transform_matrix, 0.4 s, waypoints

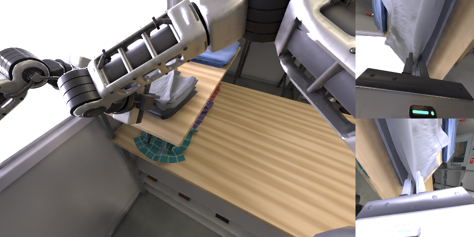R 463 -17 1087, 61 -49 -61, 48 -38 79, 8. L 570 118 1088, 61 -49 -62, -48 39 -79, 10. Base. Head -11 46. Camera 119 -16 1357, 68 -14 -72, -20 -98 0
right matrix: 0.627 0.479 0.614 0.463 0.779 -0.385 -0.495 -0.017 -0.001 0.789 -0.615 1.087; gripper: 0.008
left matrix: -0.626 -0.481 0.614 0.570 -0.780 0.386 -0.493 0.118 0.000 -0.787 -0.617 1.088; gripper: 0.010
base: 0.000 0.000 0.000
head: -0.199 0.800

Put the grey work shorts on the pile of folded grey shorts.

right matrix: 0.627 0.485 0.610 0.464 0.779 -0.393 -0.488 -0.019 0.003 0.782 -0.624 1.092; gripper: 0.032
left matrix: -0.626 -0.486 0.610 0.571 -0.780 0.394 -0.486 0.116 -0.004 -0.780 -0.625 1.093; gripper: 0.032
